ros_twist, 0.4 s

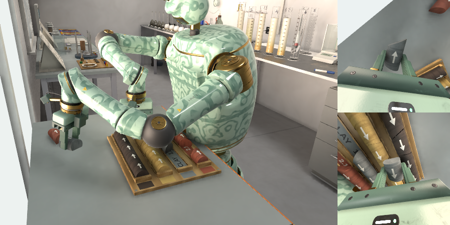R 386 72 83, 0 0 -100, 98 -20 0, 41. L 617 89 92, 15 -13 -98, -72 -70 -1, 41. Base. Camera 634 920 526, -37 -84 -39, -92 39 2

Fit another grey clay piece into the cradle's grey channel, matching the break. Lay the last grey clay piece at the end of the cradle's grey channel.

right_twist: {linear: {x: 0.001, y: -0.001, z: 0.000}, angular: {x: 0.00, y: 0.00, z: 0.00}}
right_gripper: {position: 0.033}
left_twist: {linear: {x: 0.001, y: -0.001, z: -0.001}, angular: {x: 0.00, y: 0.00, z: 0.00}}
left_gripper: {position: 0.033}
cmd_vel: {linear: {x: -0.062, y: 0.072}, angular: {z: 0.193}}
